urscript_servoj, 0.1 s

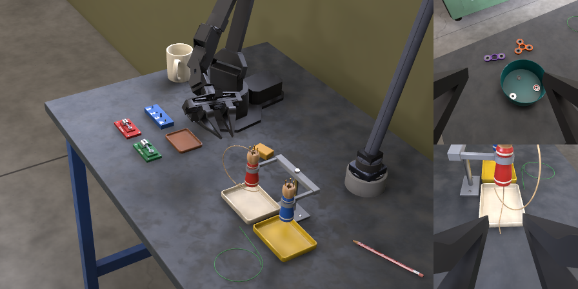R joints 17 -25 159 89 48 46, 245 -255 119, 24 85 -48, 97 -20 13, 30. L joints -50 -34 123 51 88 88, 304 516 285, 63 -46 -63, -63 -77 -7, 66. Camera 1191 846 1123, -52 -62 -58, -77 63 2
servoj([0.3008, -0.4349, 2.7778, 1.5610, 0.8314, 0.8058]) # right
rq_move(139) # right
servoj([-0.8780, -0.5962, 2.1547, 0.8900, 1.5278, 1.5322]) # left
rq_move(0) # left

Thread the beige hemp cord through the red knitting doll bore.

halt
